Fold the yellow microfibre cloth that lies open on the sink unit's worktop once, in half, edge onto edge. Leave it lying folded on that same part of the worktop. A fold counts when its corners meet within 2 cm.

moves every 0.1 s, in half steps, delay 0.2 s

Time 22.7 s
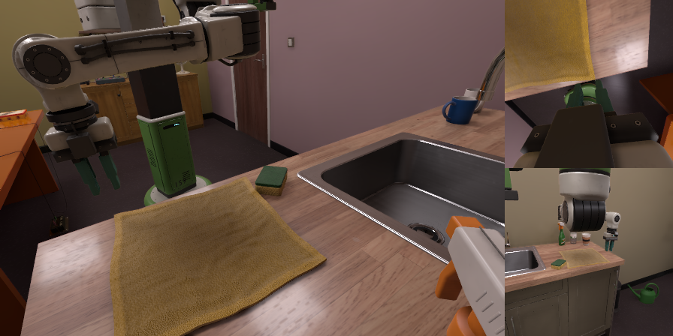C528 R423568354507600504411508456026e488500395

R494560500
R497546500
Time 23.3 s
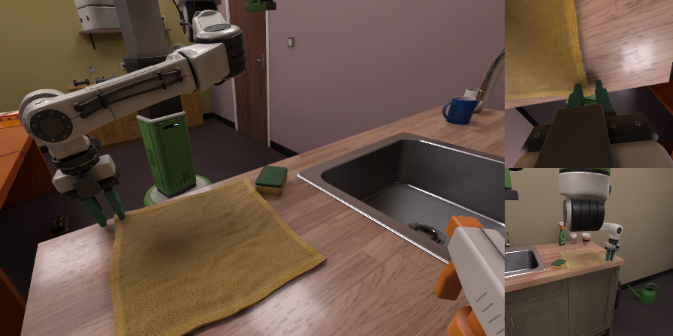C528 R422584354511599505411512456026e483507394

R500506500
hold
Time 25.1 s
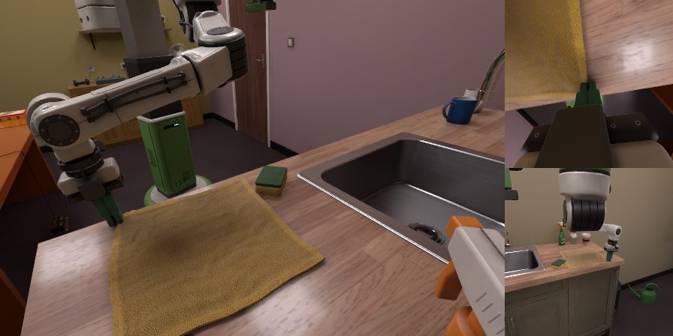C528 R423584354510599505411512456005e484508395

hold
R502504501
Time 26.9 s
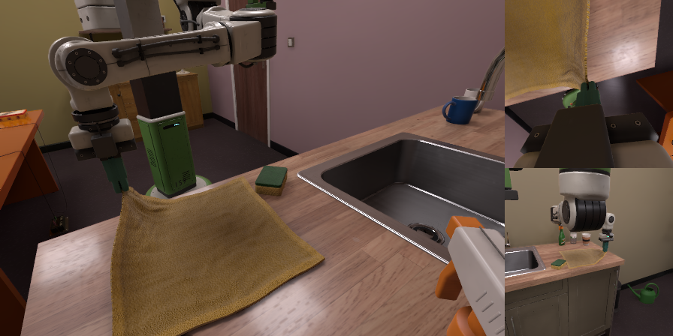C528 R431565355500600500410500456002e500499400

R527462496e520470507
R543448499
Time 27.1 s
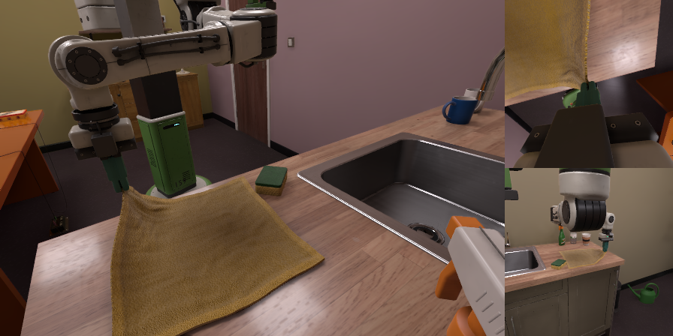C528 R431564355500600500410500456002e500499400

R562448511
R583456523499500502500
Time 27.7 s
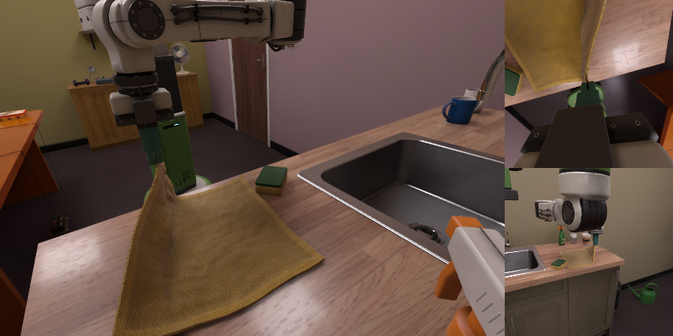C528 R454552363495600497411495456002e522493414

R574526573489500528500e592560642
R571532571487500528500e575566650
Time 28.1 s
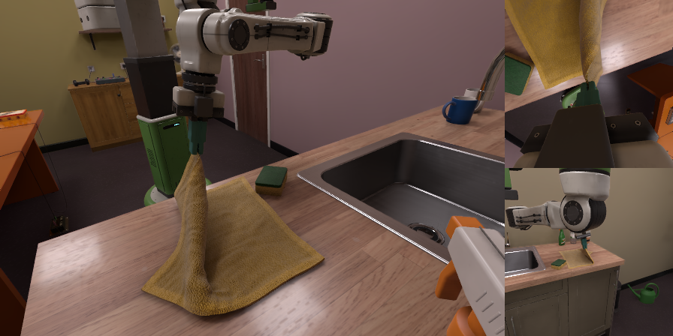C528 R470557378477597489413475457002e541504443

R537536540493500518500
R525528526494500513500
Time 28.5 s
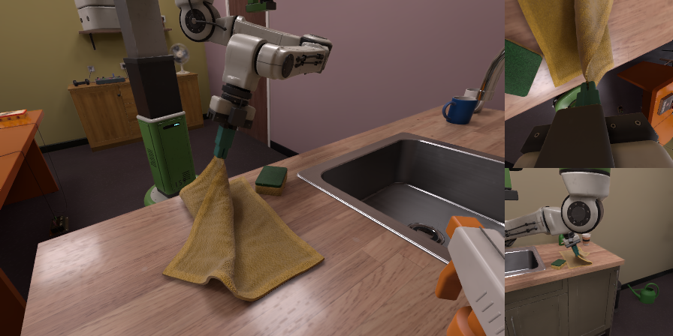C528 R478564387465592483418461459002e546515465

R502502501
R502500501499500502500
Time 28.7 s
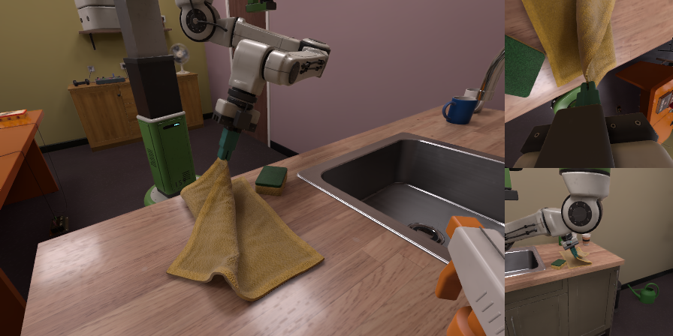C528 R479565387464592482418460459002e546516466

hold
hold
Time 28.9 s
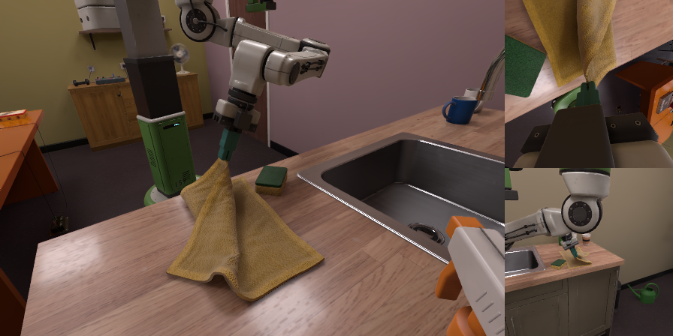C528 R479566387464592482418460459002e546516466

hold
hold
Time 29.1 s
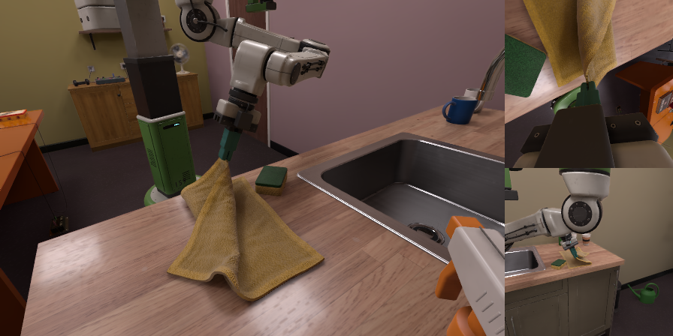C528 R479566388464591482418459460002e546517467

R511500499
R523502501500500503500
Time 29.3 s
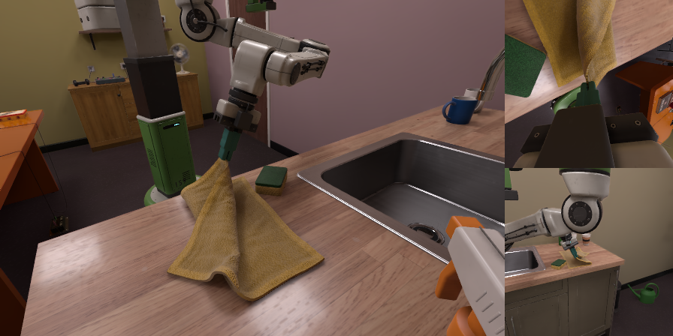C528 R479566388464591482418459460002e546517467

R532512506496500507500
R530524507494500510500
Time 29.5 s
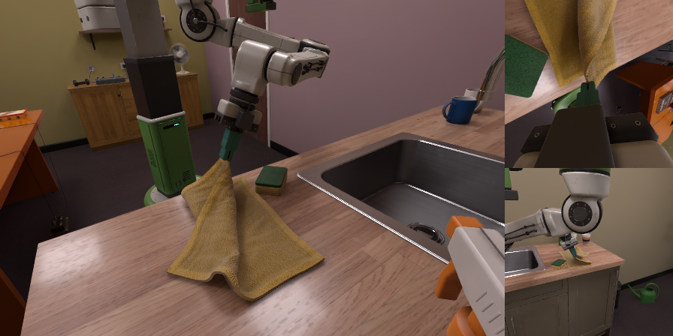C528 R480566387464591482418459460002e546517467

R528538508493500515500
R522544508493500515500
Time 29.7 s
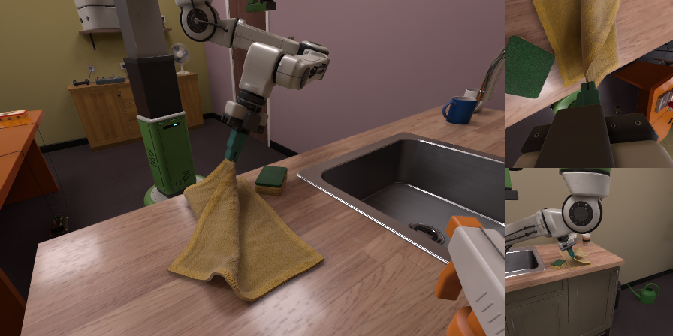C528 R484567388461590480419456460002e546518471

R519546508493500515500e481544547
R518544507494500513500e482538540
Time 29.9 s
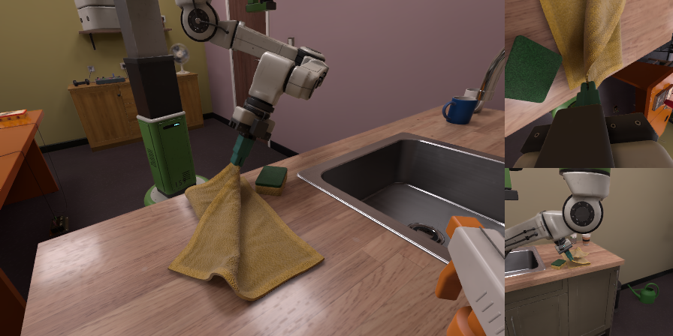C528 R486572389456587478422451461002e545523476

R515536504495500509500e484530528
R510526503498500506514e489522519
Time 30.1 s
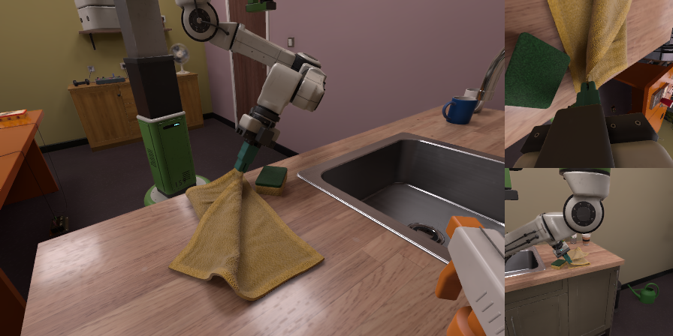C528 R489577390451584476425445463002e542529483

R502510501497500503500
R497502500
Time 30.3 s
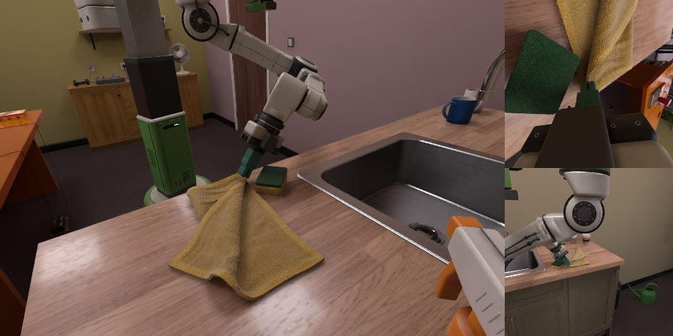C528 R490580390449582475426443464002e540532485

R494494498
R495494496
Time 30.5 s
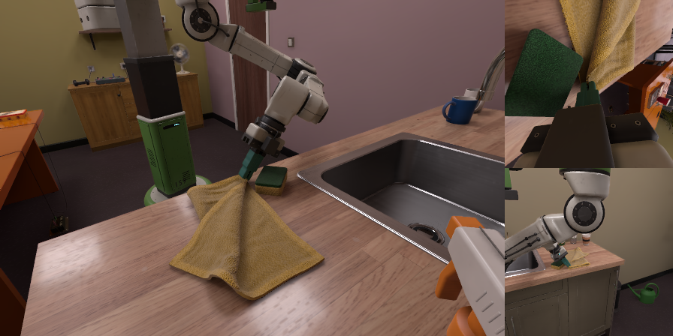C528 R490581390449582474426443464002e540532485

hold
R500496500500500500510
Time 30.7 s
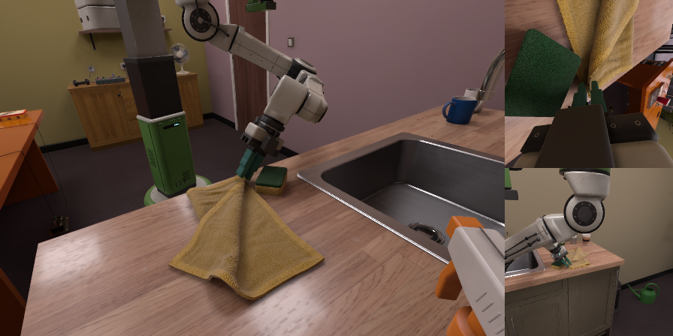C528 R489580390449582474426443464016e540532485

R503486500
R507472495
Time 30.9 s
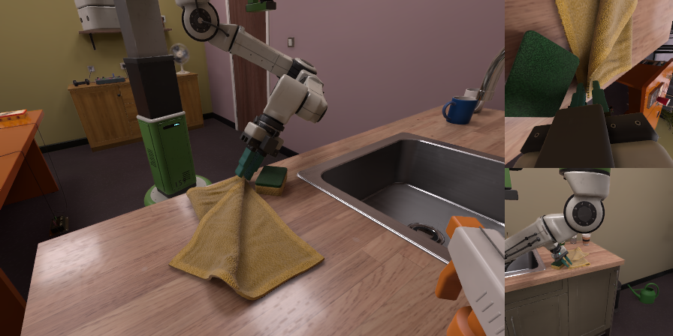C528 R489580390449582474426443464025e540532485

R499460476
R488454453501502498500
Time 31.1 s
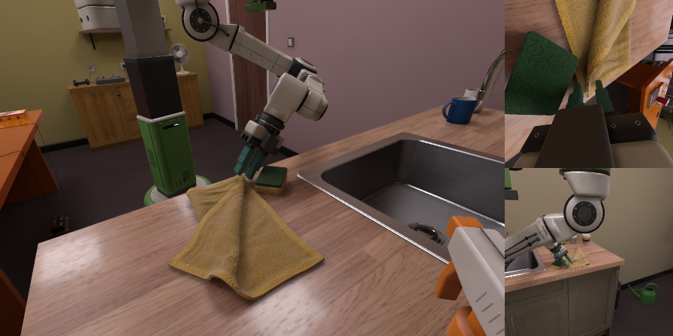C528 R490577389449582474426443464026e541531484

R475458431499510489500e515458405
R465466418497520479500e510442377
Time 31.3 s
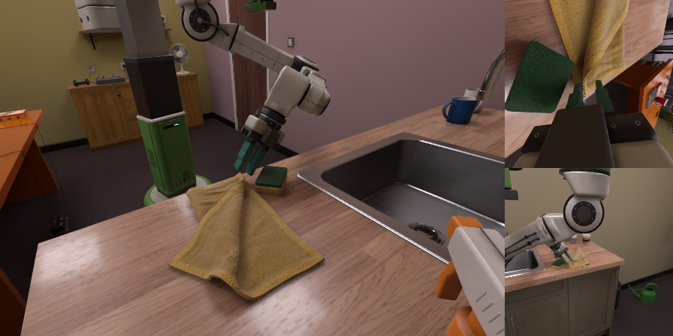C528 R489573385449582475426443464026e542529479

R457476408496530468500
R456482407496536462500
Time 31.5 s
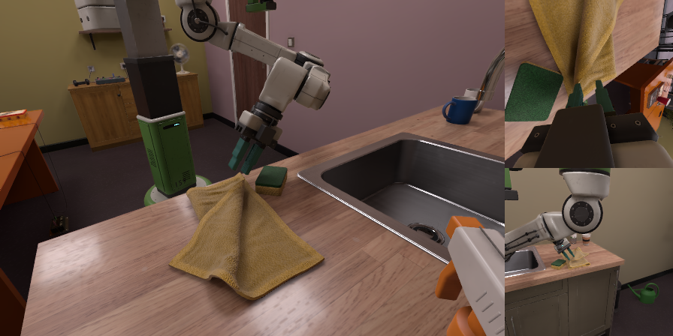C528 R486569377453585477420448470026e543523467

R454488406498542459500
R456490407501546459500e441426344
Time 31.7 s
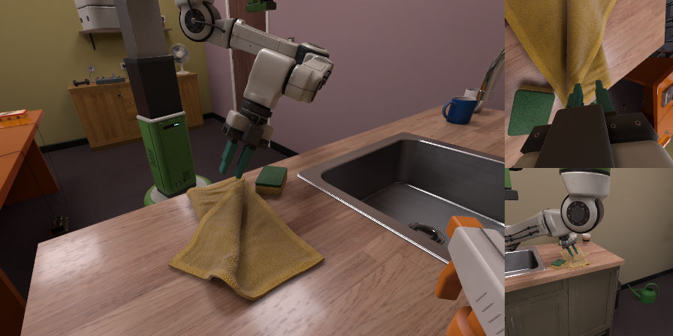C528 R481567367462591482411459481026e541516451

R453494407505546460500e420430348
R453498407507546461500e402440359
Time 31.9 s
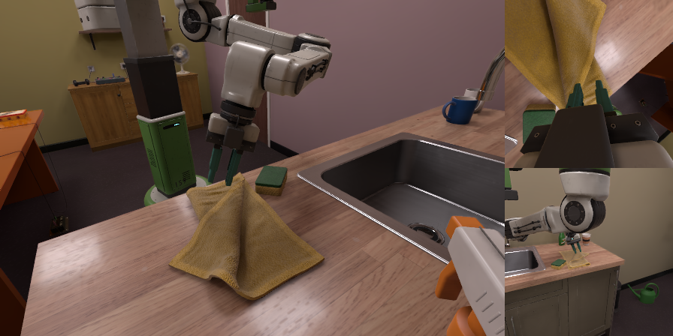C528 R478567360471595486405470492026e539512442

R451504409507542467500
R453506413508536472500
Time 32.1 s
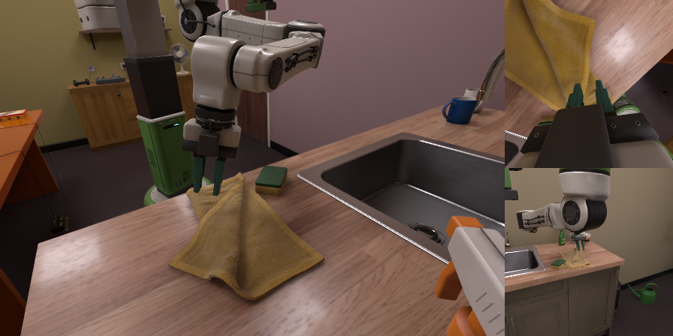C528 R472566347486599494402486512026e526502419

R460512424506524481500
R467516437503514490500
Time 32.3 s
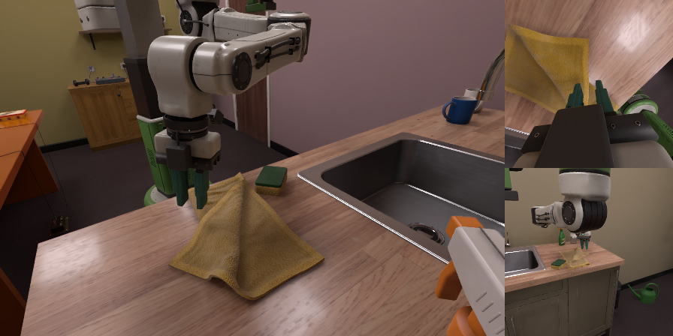C528 R467567338495600498403496525026e514499408

R479516453
R486514470
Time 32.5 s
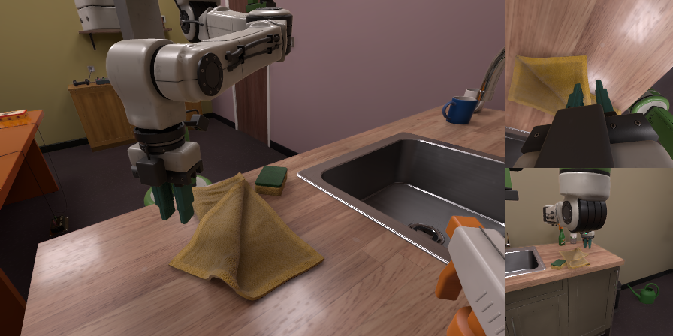C528 R464568333499600500405499530026e509499404

R495508485
hold
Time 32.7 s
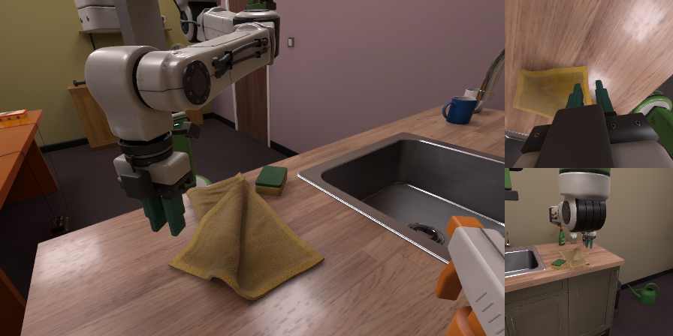C528 R462569328500600500405499531026e502500400

R500500500
hold
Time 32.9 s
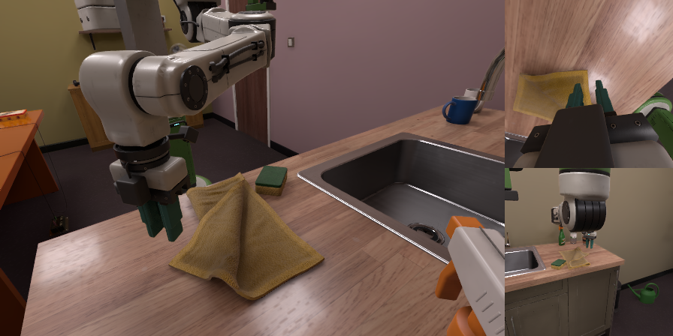C528 R461570327500600500405499531026e499501399

hold
R505510504498504496500
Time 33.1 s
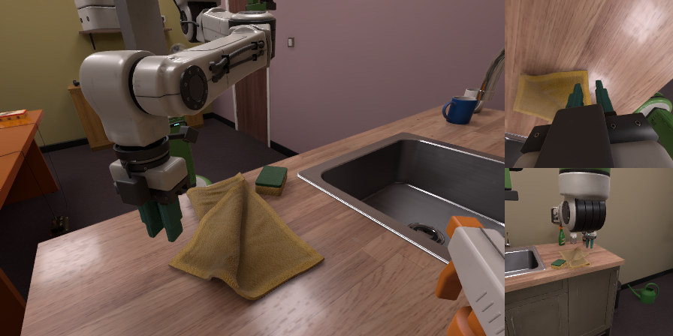C528 R461570327499600500405499531026e499501399

R506522508498508493500e505498504
R507534511496512489500
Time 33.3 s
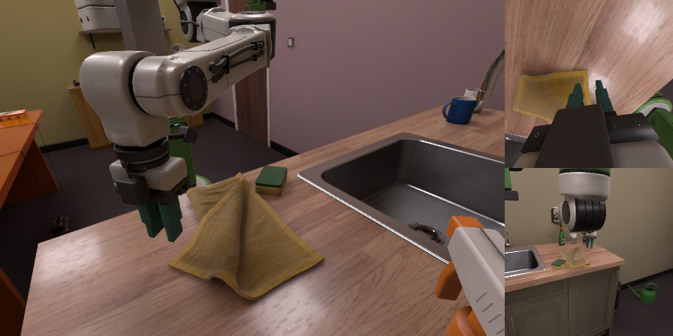C528 R461571327500600500405501532026e500501400

R508542512495516488500
R507546511495516488500
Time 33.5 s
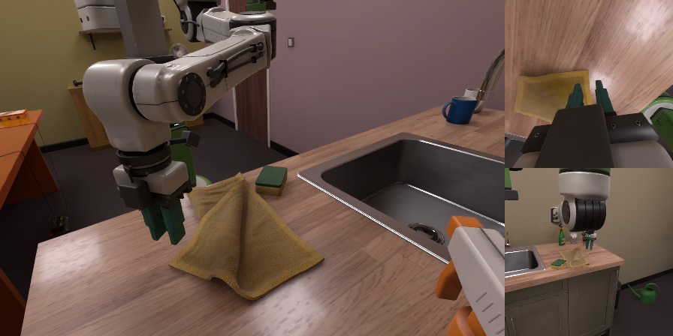C528 R462574328504600498407504536026e500501400

R505538507496512489500
R500530503
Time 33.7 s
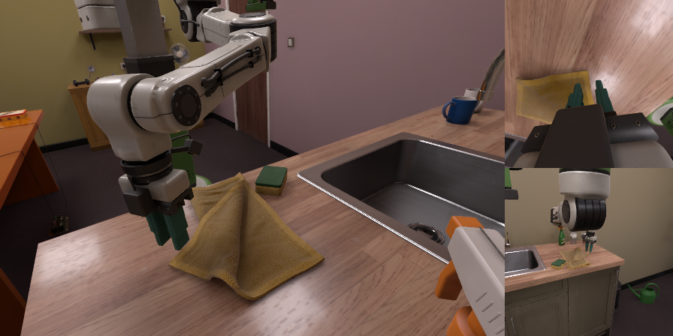C528 R463578329507600497409508540026e500502400

R499522502498502499500
R502518501
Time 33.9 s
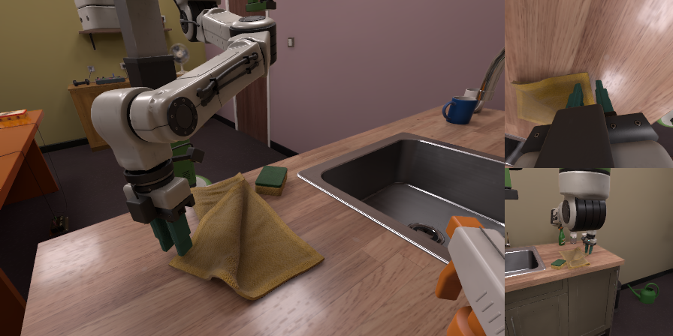C528 R463582330511599495411512543026e499504400

R500514500500500500495
R500508500
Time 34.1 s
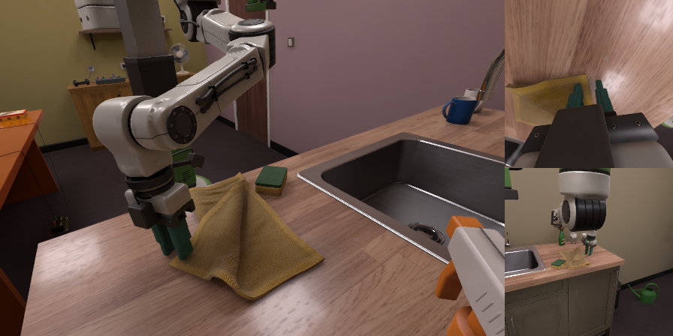C528 R463584330511599495411512543026e500505400

R501506498500500500491
hold
